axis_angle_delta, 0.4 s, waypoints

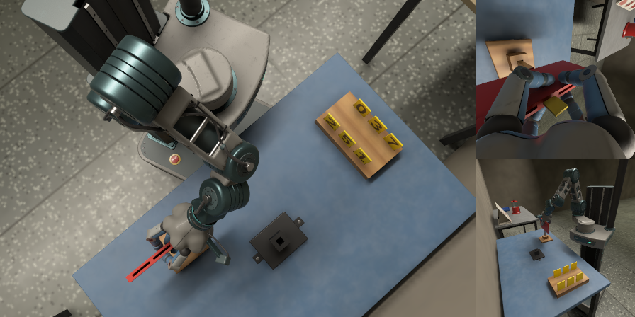R 162 -389 197, -28 -62 -73, -86 -18 48, 16, tips 0 -15 154, 20 0 156, 0 20 156, -14 0 153. Base. Camera 283 -247 1090, -7 12 -99, 90 44 -1

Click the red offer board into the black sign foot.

position: 0.1 0.0 0.9; rotation: 0.80 -0.55 -0.26 0.1; gripper: 0.1; thumb: 0.0 1.8 -1.1; index: -3.6 0.0 -2.6; middle: 0.0 -3.6 -2.6; ring: 2.8 0.0 -2.1
base: 0.0 0.0 0.0
